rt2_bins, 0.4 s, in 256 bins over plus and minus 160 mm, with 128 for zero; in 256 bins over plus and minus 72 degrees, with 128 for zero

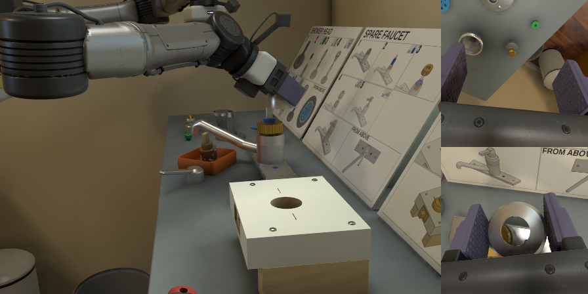R 663 -232 157, 76 21 -61, 28 -96 1, 58. L 537 73 226, 3 -6 -100, -89 -45 0, 94. Camera 465 -1090 294, 8 96 -26, 99 -9 -4

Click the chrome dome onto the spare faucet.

0 116 157 119 128 129 131 125 128 128 128 128 128 128 0
